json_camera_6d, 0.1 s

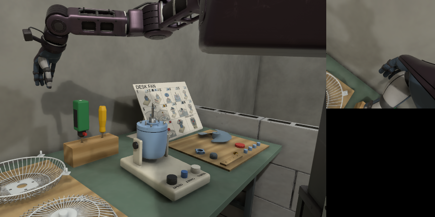R -363 -76 676, -5 98 20, -74 -17 65, 63, tips 13 1 105, 18 77 105, 3 77 105, -11 78 102, -23 78 90. Base. Camera 363, 4 -98 -20
{"arm": {"position": [-0.363, -0.076, 0.676], "rotation": [-0.669, 0.115, -0.734, -0.742, -0.169, 0.649], "gripper": 0.063, "thumb": [0.013, 0.001, 0.105], "index": [0.018, 0.077, 0.105], "middle": [0.003, 0.077, 0.105], "ring": [-0.011, 0.078, 0.102], "little": [-0.023, 0.078, 0.090]}, "base": [0.000, 0.000, 0.000]}

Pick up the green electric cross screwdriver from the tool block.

{"arm": {"position": [-0.328, -0.077, 0.721], "rotation": [-0.669, 0.115, -0.735, -0.742, -0.168, 0.649], "gripper": 0.063, "thumb": [0.013, 0.002, 0.105], "index": [0.018, 0.077, 0.105], "middle": [0.003, 0.077, 0.105], "ring": [-0.011, 0.077, 0.102], "little": [-0.023, 0.078, 0.091]}, "base": [0.000, 0.000, 0.001]}
